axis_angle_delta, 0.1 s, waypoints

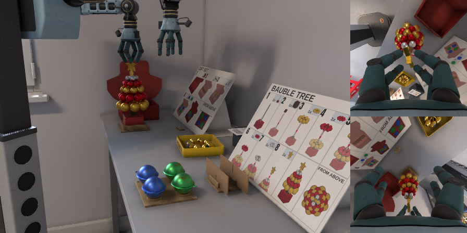R 500 -234 1111, 0 0 -100, -100 -9 0, 100, tips 19 -58 131, 19 58 131, -19 58 131, -19 -58 131. L 483 -40 1074, -1 0 -100, 99 -15 -1, 21, tips 19 19 131, 19 -19 131, -19 -19 131, -19 19 131. Base. Camera -596 -904 1168, 83 49 -25, 51 -86 0

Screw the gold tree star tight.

right position: 0.1 0.0 0.0; gripper: 10.0; thumb: 0.0 0.1 -0.1; index: 0.0 0.0 0.0; middle: 0.0 0.0 0.0; ring: 0.0 0.1 0.0
left position: 0.0 0.0 -1.2; rotation: 0.00 0.01 1.00 9.6; gripper: 1.1; thumb: 0.0 -0.5 0.0; index: 0.0 0.5 0.0; middle: 0.0 0.5 0.0; ring: 0.0 -0.4 0.0
base: 0.0 -0.1 0.1
